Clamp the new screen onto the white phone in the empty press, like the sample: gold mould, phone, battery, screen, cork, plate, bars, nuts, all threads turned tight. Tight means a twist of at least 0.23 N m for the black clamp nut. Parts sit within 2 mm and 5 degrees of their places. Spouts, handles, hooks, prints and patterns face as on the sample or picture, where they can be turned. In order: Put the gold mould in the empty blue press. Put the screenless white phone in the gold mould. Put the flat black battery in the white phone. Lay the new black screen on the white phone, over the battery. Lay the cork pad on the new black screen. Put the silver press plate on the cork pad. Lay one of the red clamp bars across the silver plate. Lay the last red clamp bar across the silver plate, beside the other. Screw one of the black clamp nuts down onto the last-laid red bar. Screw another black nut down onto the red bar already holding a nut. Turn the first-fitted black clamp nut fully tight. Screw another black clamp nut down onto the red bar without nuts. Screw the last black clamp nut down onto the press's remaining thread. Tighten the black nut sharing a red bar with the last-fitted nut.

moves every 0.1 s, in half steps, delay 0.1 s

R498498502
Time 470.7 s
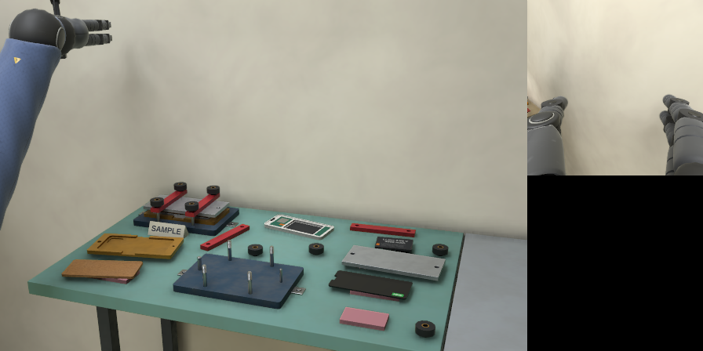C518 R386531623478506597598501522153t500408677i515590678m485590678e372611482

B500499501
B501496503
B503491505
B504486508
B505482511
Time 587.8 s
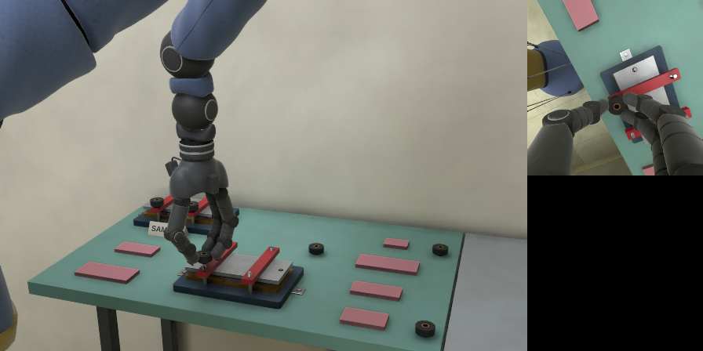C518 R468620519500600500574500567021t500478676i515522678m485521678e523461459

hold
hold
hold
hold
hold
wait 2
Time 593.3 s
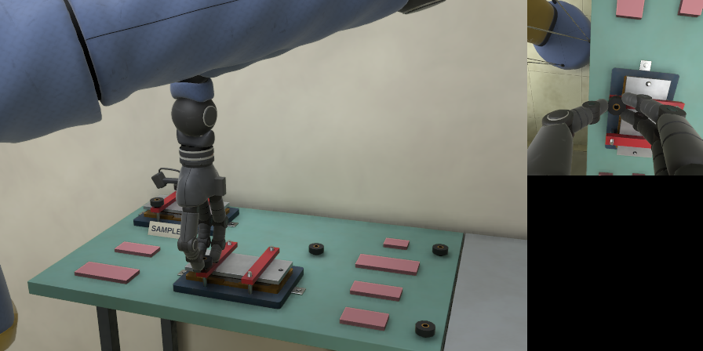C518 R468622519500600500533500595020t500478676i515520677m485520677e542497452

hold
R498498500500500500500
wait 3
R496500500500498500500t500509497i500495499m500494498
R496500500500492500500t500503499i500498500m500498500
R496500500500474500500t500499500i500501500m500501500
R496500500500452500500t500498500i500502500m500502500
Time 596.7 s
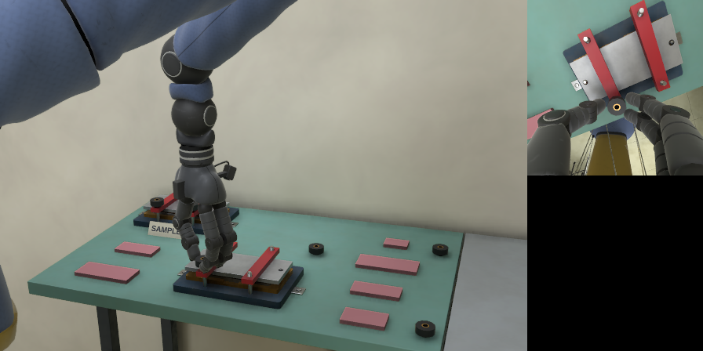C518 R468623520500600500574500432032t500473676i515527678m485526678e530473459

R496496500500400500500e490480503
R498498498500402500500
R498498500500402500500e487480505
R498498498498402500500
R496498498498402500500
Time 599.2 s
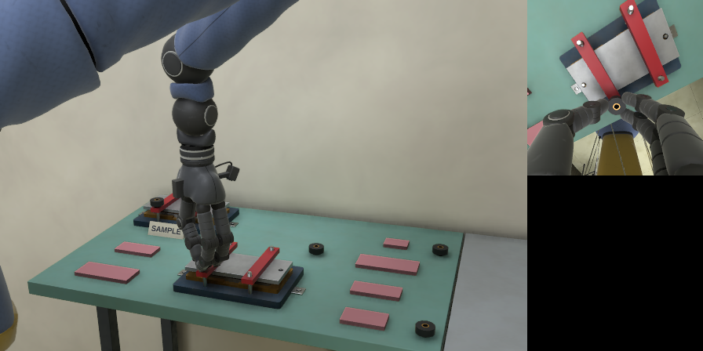C518 R468622520500600500552500415019t500478676i515520678m485520678e531474458

R498498500500602498500
R498498500500602498500e515524492
R500498500500600500500
R498498500500600500500e515522490
R498498500500602498500
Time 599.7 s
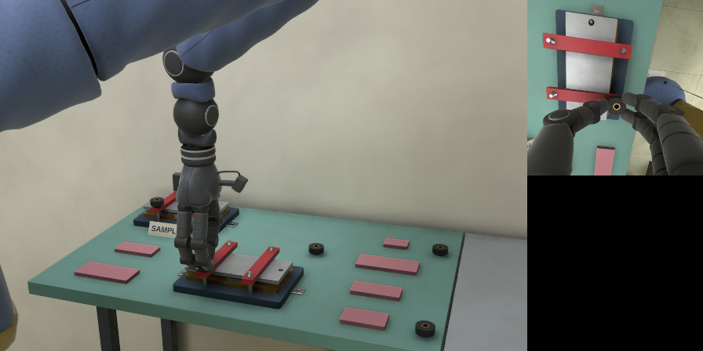C518 R469623520500600500463500407019t500478676i515520678m485520678e535480456

R498500498500600498500e511522493
R498500498500600500500
R498498498500598500500e513524489
R496498498500596498500
R496500498500596498500e508522497
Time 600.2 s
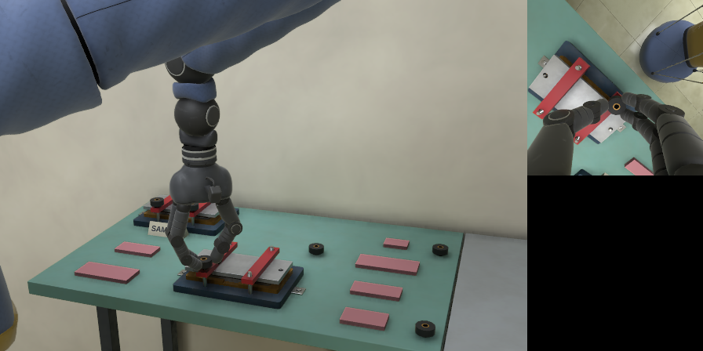C518 R469623519500600500404500473019t500478677i515520678m485520678e538485454

R496500498500596500500
R496498498500598500500e511522491
R496498500500598500500
R494500499500596500500e509520495
R494500499500596500500
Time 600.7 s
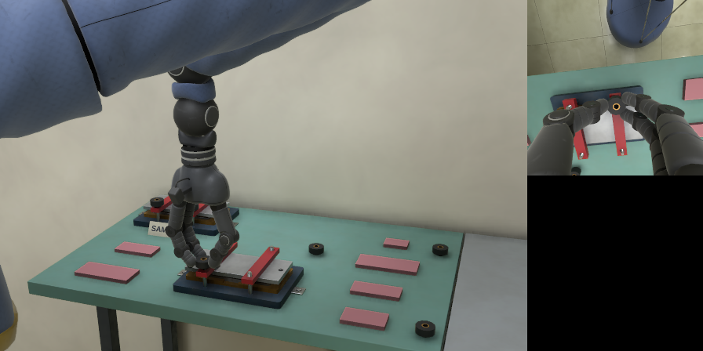C518 R469623519500600500418500557019t500478677i515520678m485519678e540490453

R494500499500596500500
R494498499500596500500e507520495
R494500499500596500500
R494500499500598500500
R494498499500596500500e504520496
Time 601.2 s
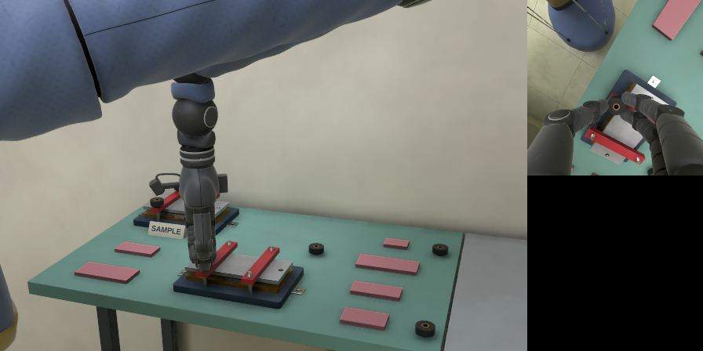C518 R469623519500600500484500599019t500478677i515520678m485519678e542495452

R494500501500572500500
R494500501500532500500
R496498500
hold
Rt500512495i500492497m500491497
Rt500506498i500496499m500496499
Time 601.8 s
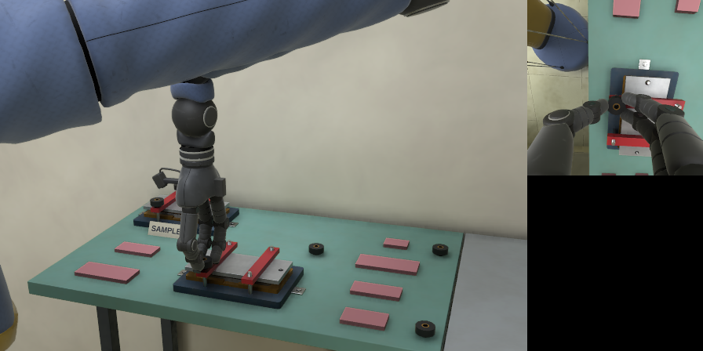C518 R468623519500600500534500594019t500478677i515520678m485520678e542498451

R496500500500496500500t500499500i500501500m500500501
R496500500500482500500t500498500i500501500m500501500
R496500500500462500500t500497500i500502500m500502500
R498500500500436500500t500496500i500503500m500504500e496492502
R498498500500414500500t500496500i500505500m500506500
R498496502500404500500m500506499e496482500
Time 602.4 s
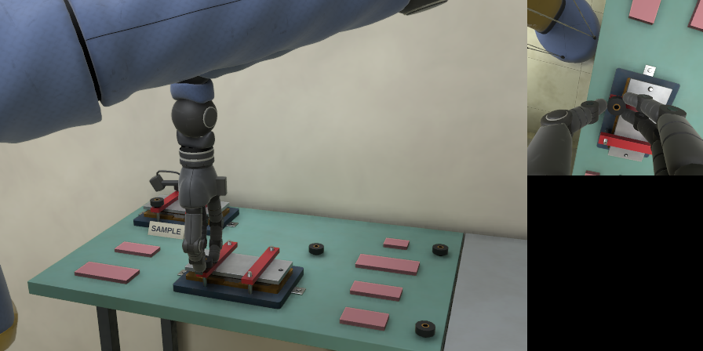C518 R468623519500600500508500600026t500474677i515523678m485522679e542497452

R500498500500400500500t500499500i500502500
R500498500498402500500m500501500
R500498500498402500500m500499500e494486503
R500496502500402500500
R500496502500402500500e494482501
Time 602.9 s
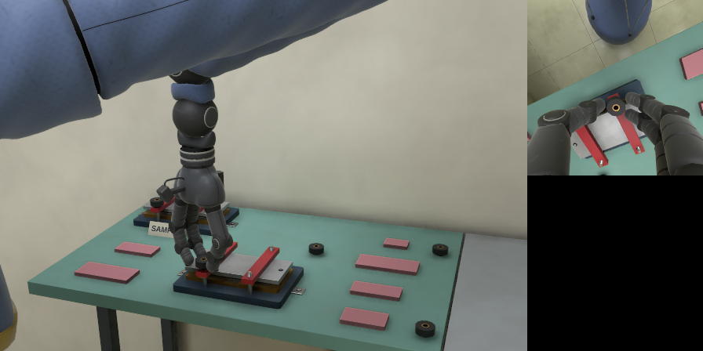C518 R469623519500600500427500568033t500472677i515526678m485527678e540492453

R500498502500402500500
R498498504500400500500e494482503
R498498502500402500500
R498498502500400500500e492480503
R496498502500402500500
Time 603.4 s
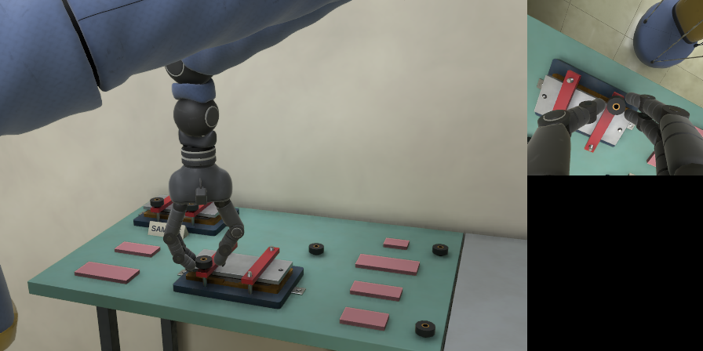C518 R469623519500600500401500485032t500472677i515526678m485527678e538487454

R496496502500402500500e492480503
R496498502500402500500
R496498502500402500500e492482503
R496498502500402500500
R496496502500402500500e492480503
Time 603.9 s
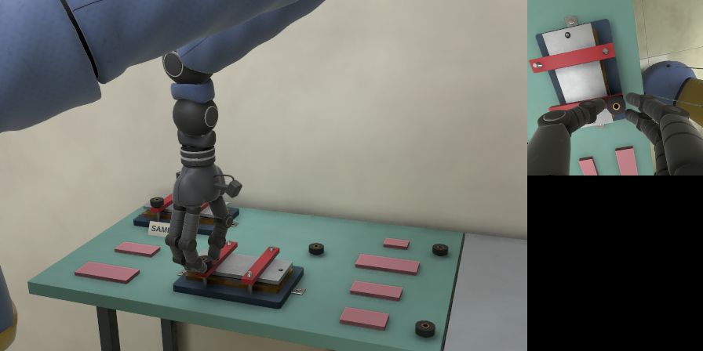C518 R469623520500600500451500413032t500472677i515526678m485527678e535481456

R496496502500402500500
R496498500500402500500e489482505
R496500498500402500500
R496498500500400500500e490480503
R496496500500402500500
